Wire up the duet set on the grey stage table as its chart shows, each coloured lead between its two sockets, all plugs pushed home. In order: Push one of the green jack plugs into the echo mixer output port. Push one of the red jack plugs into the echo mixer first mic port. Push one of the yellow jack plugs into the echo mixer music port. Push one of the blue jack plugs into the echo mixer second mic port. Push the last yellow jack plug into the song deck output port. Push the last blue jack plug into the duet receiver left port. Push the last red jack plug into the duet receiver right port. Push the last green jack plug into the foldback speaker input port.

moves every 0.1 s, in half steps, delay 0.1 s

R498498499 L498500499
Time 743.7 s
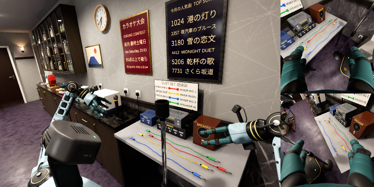C516 R571584372459555573591518538111t519434631i519566631m481566631r481434631e567609286 L442576449575566494491500400112t519566631i519434631m481434631r481566631e370603421

hold
hold
hold
L499498498
R499500498
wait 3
R498498499501498498500t500501500i500499500m500499500r500501500
R499498496506494490500t500512500i500488500m500488500r500512500
R499496496508488483500
R499498496509488485500t500511500i500489500m500489500r500511500
R499498496506492490500t500510499i500490499m500490499r500510499
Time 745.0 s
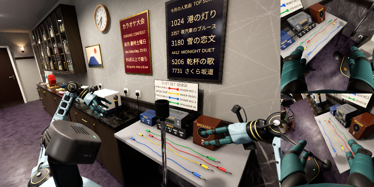C516 R571584372459555573591514540097t519444632i519557632m481557632r481443632e567609286 L442576449575566494491500400112t519566631i519434631m481434631r481566631e370603421

Rt500511498i500490500m500490500r500510500
Rt500511493i500489495m500489495r500511495
R498498499t500515485i500488488m500488488r500512488
Rt500515483i500484483m500484483r500516483
